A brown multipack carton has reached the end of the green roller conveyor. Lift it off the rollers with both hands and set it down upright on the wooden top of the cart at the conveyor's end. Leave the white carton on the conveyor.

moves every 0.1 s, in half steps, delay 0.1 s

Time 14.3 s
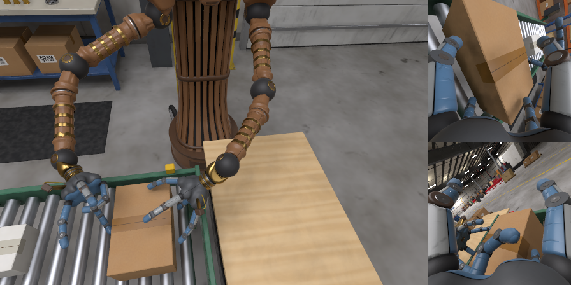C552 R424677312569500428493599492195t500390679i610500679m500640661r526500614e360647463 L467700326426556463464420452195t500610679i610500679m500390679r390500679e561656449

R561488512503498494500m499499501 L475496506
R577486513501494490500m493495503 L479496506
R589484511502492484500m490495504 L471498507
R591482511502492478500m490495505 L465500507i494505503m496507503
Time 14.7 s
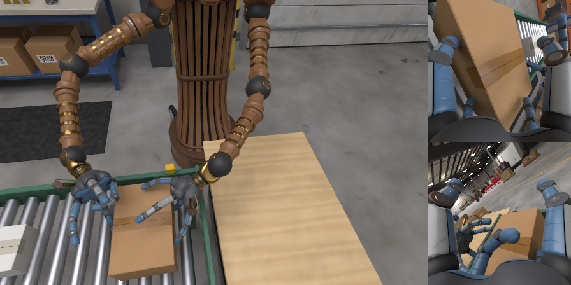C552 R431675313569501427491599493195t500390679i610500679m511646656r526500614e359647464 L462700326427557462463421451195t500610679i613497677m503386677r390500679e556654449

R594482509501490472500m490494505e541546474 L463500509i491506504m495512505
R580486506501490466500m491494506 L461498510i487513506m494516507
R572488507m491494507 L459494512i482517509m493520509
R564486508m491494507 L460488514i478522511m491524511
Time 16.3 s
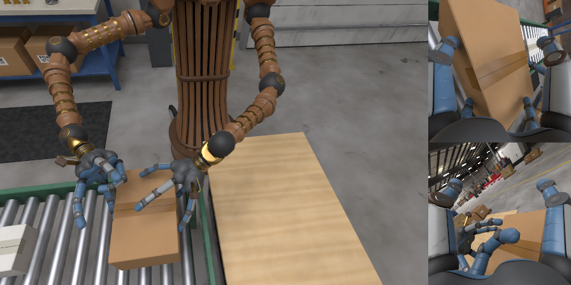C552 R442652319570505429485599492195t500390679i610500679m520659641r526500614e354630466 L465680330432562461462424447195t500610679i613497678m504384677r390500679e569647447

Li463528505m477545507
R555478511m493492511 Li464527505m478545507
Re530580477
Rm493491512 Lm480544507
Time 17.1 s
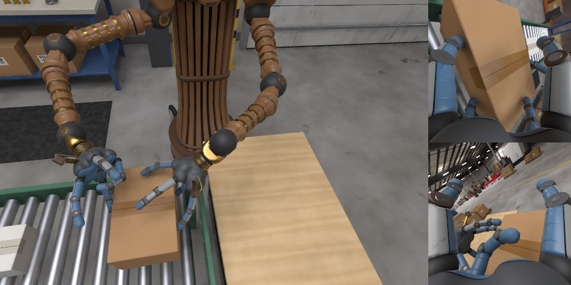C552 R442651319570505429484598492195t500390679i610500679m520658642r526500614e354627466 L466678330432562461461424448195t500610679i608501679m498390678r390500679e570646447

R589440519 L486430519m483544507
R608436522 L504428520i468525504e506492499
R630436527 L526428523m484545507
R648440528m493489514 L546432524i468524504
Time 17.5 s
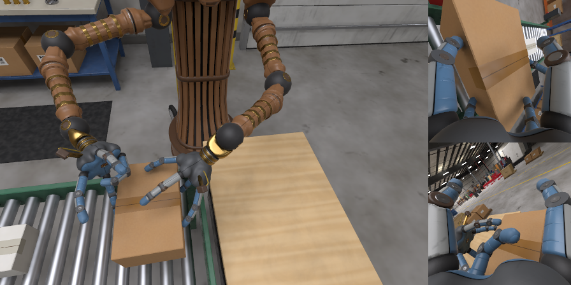C552 R448644320570506429484598492195t500390679i610500679m520658642r526500614e354623465 L472671331432562461461424448195t500610679i608501679m498389678r390500679e576644447

R660450531 L556442525i469524504m484545507
R662456532504494454500 L558450526m485546507e541518514
R660462533 L558458526e541518516
R659464535 L558464524e535524517
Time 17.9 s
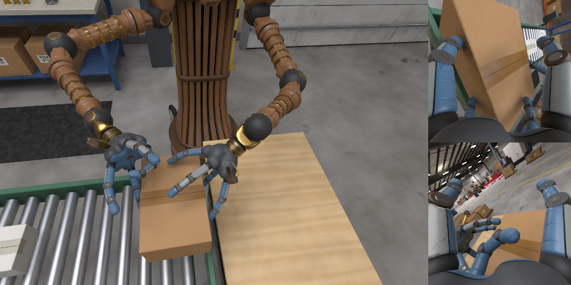C552 R469637323570505429484598492195t500390679i610500679m520658642r526500614e359624460 L493664334432562461461424448195t500610679i608501679m499389678r390500679e593644451

R661462536m493488515 L558468524i470523504m484547507e530528519
R663462536 L558472524m484548507e530530521
R663462538 L558476524e528530521
R663460540m493487515e623680454 L558480524i471522505m483550508
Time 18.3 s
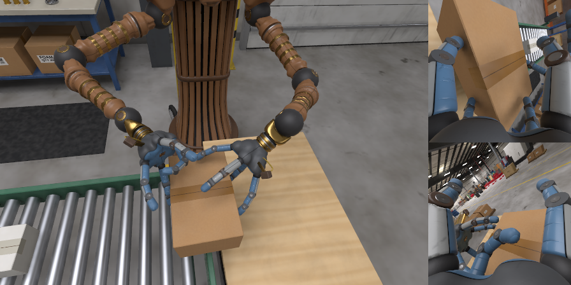C552 R491638327571505430485599493195t500390679i610500679m520658642r526500614e368633452 L516662338432563461460425448195t500610679i608501679m501387678r390500679e608646458

R663458538m493487515e633678456 L556484521
R661460538e640670461 L556488521i472522505m482552508
R661460540m493486516e650668468 L554494521m482554508
R659464541e657670477 L554500519490508517500i473521504m481554508
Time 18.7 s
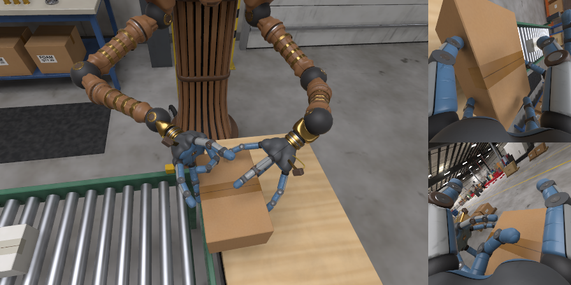C552 R514641330571506430485599494195t500390679i610500679m520657643r526500614e381645444 L539664342432563462460425448195t500610679i608501680m502386677r390500679e619649465

R657470541e662666485 L552506519
R653478539m493487516e665664494 L550512519i474521504
R649490540500498456500e668666508 L547520517i474521504m481553507
R643502540e669668520 L541530514493508515500i474520504m480553507
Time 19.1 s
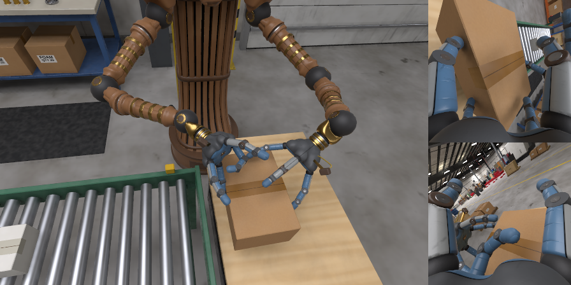C552 R537646334571506430484598493195t500390679i610500679m520658643r526500614e398656439 L561669345432562461460424449195t500610679i608501680m501387678r390500679e628653473

R629514538502496456500m493487516e662666534 L527538513
R611522537 L511542509i474520504
R595528537 L493544507
R583530536 L482544504
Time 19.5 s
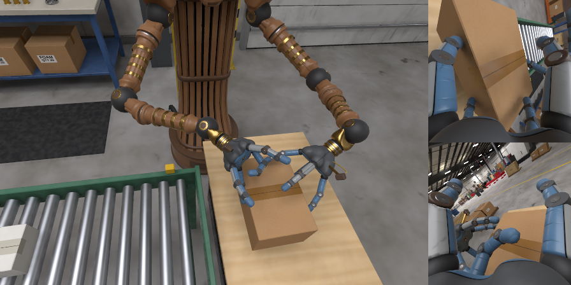C552 R553656337571504430485598491195t500390679i610500679m520658642r526500614e413669439 L578681348432562461460424449195t500610679i609501679m500388678r390500679e632660479

R575532537 L470540503i474519504
R569532539 L464534503i474519505
R567526539 L460526500
R566520541 L458518500
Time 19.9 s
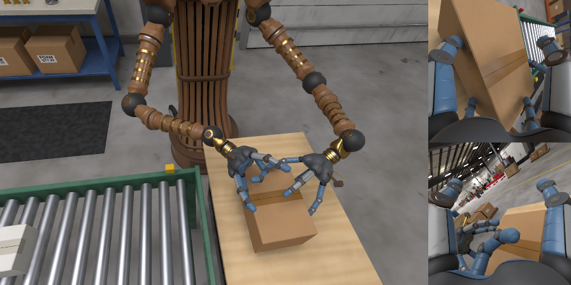C552 R556667337570503429487599491195t500390679i610500679m520658642r526500614e419680443 L582694348431561461461423449195t500610679i609501679m498391679r390500679e630666481

R568512543 L458508500m484548506
R566508545 L460500502i474518505m485548506
R558500542 L468492503e478498480
R550498541 L476488504m486547506
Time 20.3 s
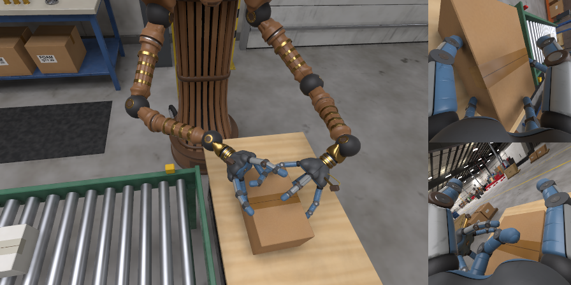C552 R556673336570502428488599490195t500390679i610500679m520658642r526500614e420684446 L582701348431561460461423449195t500610679i609501679m498392679r390500679e629669482

R549496537 L476486502i475516505m487545505
Rm493487515 Li476514505m489543505
Rm492489513 Li477513505m490541504
Rm492491511 Li478512505m491540505
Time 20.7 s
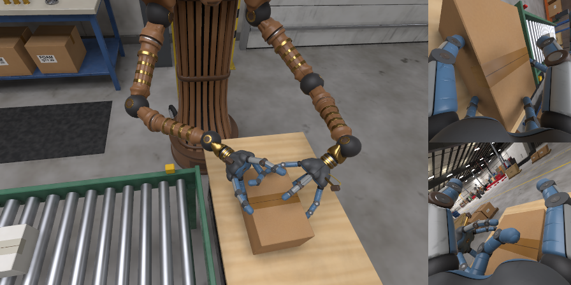C552 R556674338570501429487599489195t500390679i610500679m521655646r526500614e420685447 L583701349430560461461422450195t500610679i607504679m496395681r390500679e629669482

R548488527m492494508 Li478511505m492539505
R532488525m491496506 L486484503i479510505m492538505
R514488521m491498504 L502484504m493537505
R499482514m491498504 L505484507i482509504m494532504
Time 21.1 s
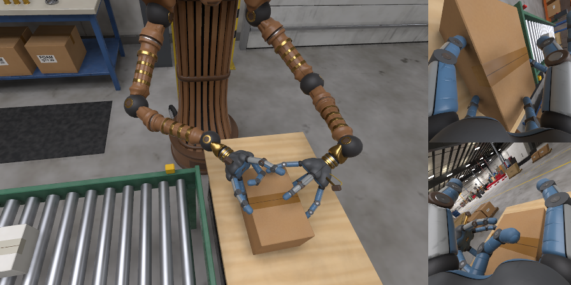C552 R555675338571501429487599489195t500390679i610500679m521653648r526500614e419685447 L584701349430559461462422450192t500610679i605505680m495398682r390500679e629668482

R481482508m491498504 L509486507i487508502m495524502
R455480506m491498504 L521484508i493502501m496515501
R430474501m491499503 L535476511i500498500m497505500
R422460497m490500501e453492510 L541462516i512492497m505488499
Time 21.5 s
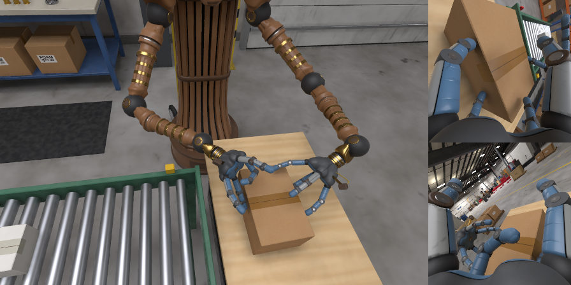C552 R547671339572494431499600491195t500390679i610500679m514652651r526500614e415689451 L590698350427557462463420452167t500610679i591513684m490423685r390500679e630668482

R428446497m490501500e448472499 L538446520i517489496m509472496
R447430507m490501499e451456487 L528428521i515491496m509472495
R462418514m493502498e458446480 L518418524m505480495
R476414520e466442477 L510412525
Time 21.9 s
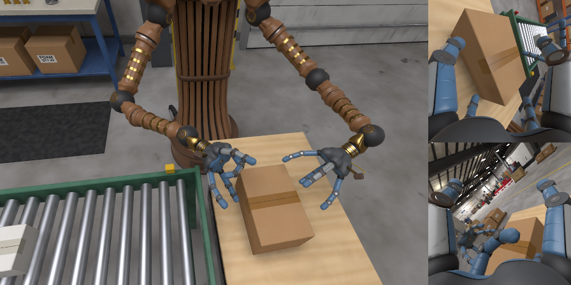C552 R534658339572492431504600493195t500390679i610500679m502651653r526500614e402683451 L598685354427556461464420453194t500610679i607501680m498396681r390500679e635664484

R482414520m499504496e472444477 L503414526m501496498
R488430517 L500428520
R493448513m500502498 L497450514e507474495
R495472508 L497474508
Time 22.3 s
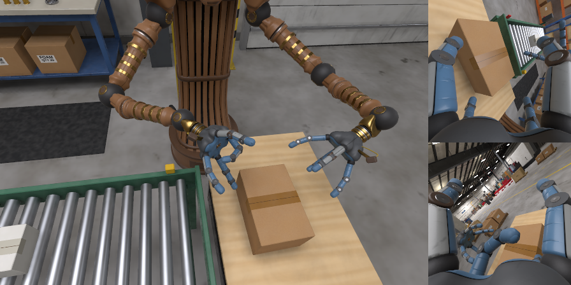C552 R531642343572493431504600493195t500390679i610500679m500653651r526500614e395672448 L599669359427556461463420453195t500610679i609500679m500391679r390500679e640658487

hold
L498498504
hold
hold
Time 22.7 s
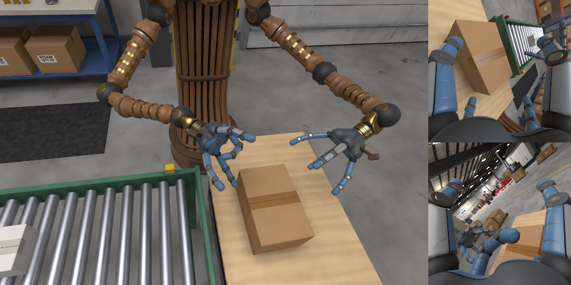C552 R530640343572493431504600493195t500390679i610500679m500653650r526500614e394670447 L599667359427556462463420453195t500610679i609500679m500390679r390500679e641656487

hold
R496498504 L496498502
R494498501 L492498501
R494500501
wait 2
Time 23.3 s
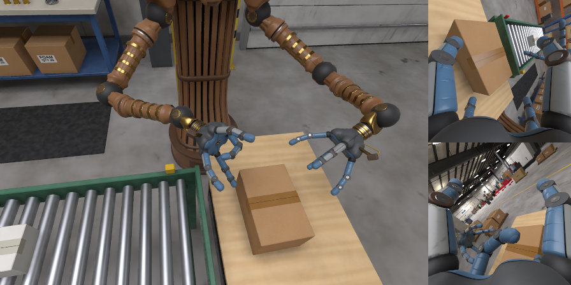C552 R530640343572492431504600493195t500390679i610500679m500653650r526500614e393670447 L598667359427556462464420453195t500610679i609500679m500390679r390500679e641656487

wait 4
L498496502
hold
hold
hold
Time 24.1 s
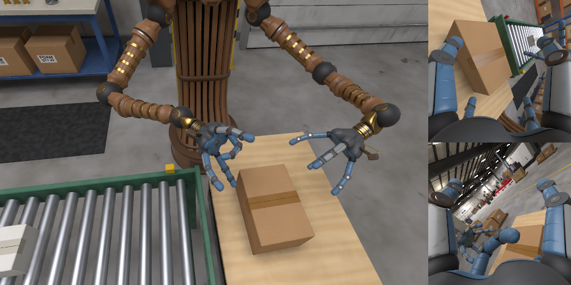C552 R530640343572492431504600493195t500390679i610500679m500653650r526500614e393670447 L598667359427556462464420453195t500610679i609500679m500390679r390500679e641656487

hold
hold
hold
hold
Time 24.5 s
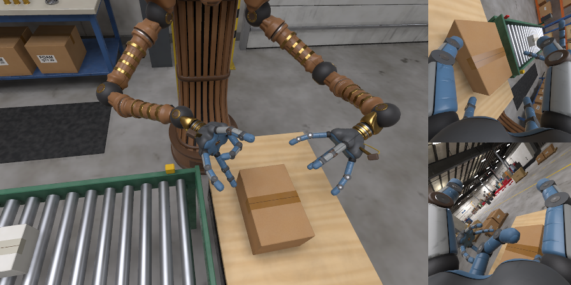C552 R530640343572492431504600493195t500390679i610500679m500653650r526500614e393670447 L598667359427556462464420453195t500610679i609500679m500390679r390500679e641656487

hold
hold
hold
hold
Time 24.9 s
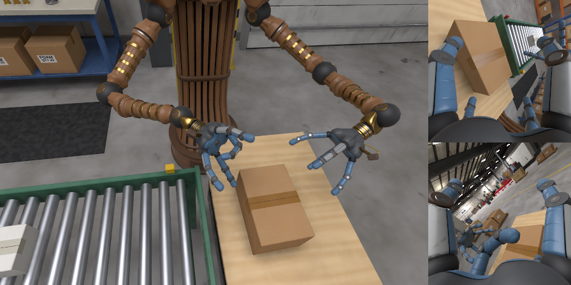C552 R530640343572492431504600493195t500390679i610500679m500653650r526500614e393670447 L598667359427556462464420453195t500610679i609500679m500390679r390500679e641656487

done
